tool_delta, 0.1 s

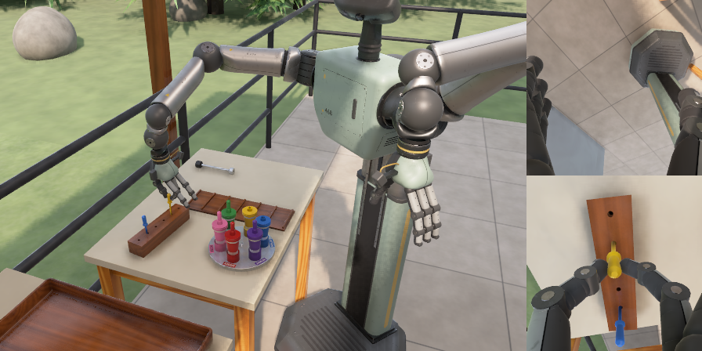R -313 843 1317, 6 99 11, 87 0 -50, 9, tips 0 -14 145, 23 95 135, 0 13 147, -23 97 134. L 288 537 770, 0 100 0, -50 0 86, 126, tips 0 76 145, 23 -74 147, 0 -74 147, -23 -74 147. Base. Camera 974, 1 50 87, 100 -1 0

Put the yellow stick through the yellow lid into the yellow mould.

R508508465500500500491t500504499i500495504m500493498r500495504 L500500500 B500500500
